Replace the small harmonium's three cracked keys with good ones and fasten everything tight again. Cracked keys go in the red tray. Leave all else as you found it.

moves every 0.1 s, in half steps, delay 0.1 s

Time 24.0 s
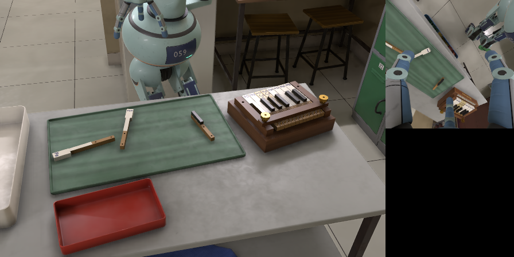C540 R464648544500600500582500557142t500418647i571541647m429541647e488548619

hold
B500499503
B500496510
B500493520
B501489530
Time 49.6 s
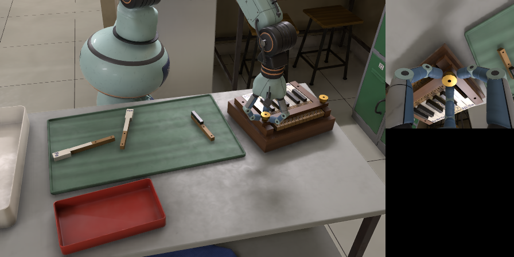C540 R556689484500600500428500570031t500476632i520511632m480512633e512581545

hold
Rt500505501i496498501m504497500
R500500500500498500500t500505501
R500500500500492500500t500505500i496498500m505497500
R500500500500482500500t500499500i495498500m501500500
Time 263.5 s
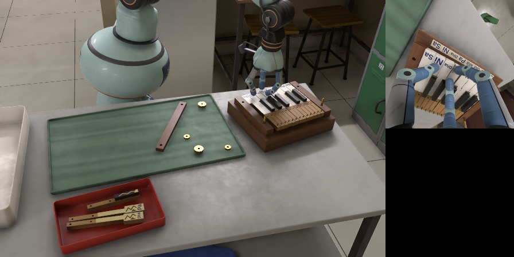C540 R559688522496600503589502545031t500468646i517510647m484509646e513568565

R507472495497500495500
R505484497
hold
hold
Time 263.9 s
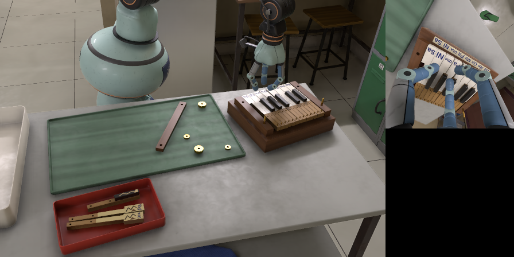C540 R561684521498600501589501545031t500468646i517510647m484509646e511566566

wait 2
Rt500493502i507504503m492505503
Rt500478505i525514506m474515506
Rt500463503i543525503m457525503
Rt500459498i545526497m455526497
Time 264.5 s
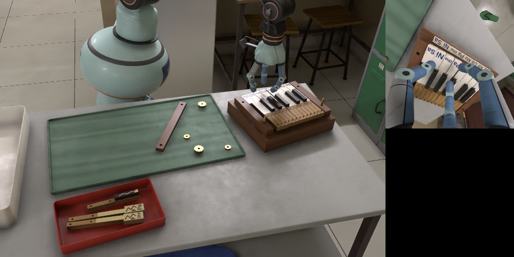C540 R561684521498600501589501545079t500447651i539522653m461522652e511566566

Ri532519494m468519494
Rt500485496
Rt500495498
hold
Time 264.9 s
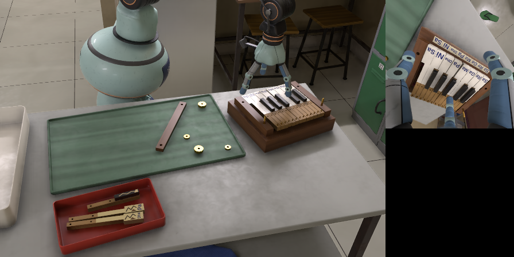C540 R561684521498600501589501545142t500418647i570541647m430541647e511566566

hold
R500488500t500506501i496497500m505497500
R498476500t500514500i490494500m510494500
R486478496500504500500m510494500
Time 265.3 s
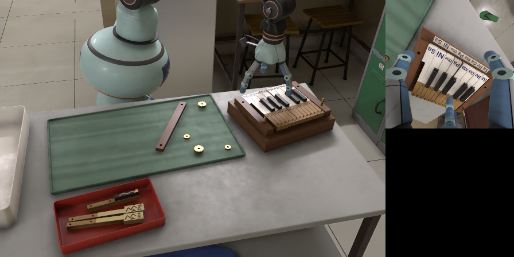C540 R561682521498600501589501545141t500421647i568539647m433539647e511566566

R471488492500508500500t500509499i492495499m509494499
R450500485500514500500t500506500i491495500m509494500
R434508479498520500500t500505500i491495500m510494500
R419514475498526500500t500505500i490494500m511494500
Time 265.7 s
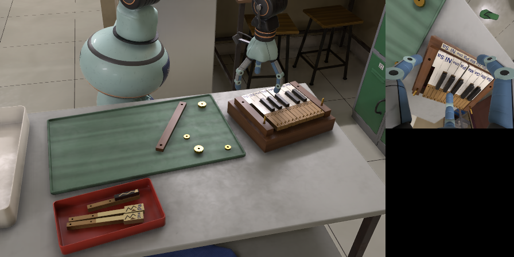C540 R552680519499600501593501537113t500434647i556532647m445531647e507563567

R411518474500528500500t500506500i491495500m510494500
R409522473500528500500t500507500i491495500m510494500
R409526473498528500500t500508500i490494500m510494498
R411528474498526502500t500509500i490494497m511494494
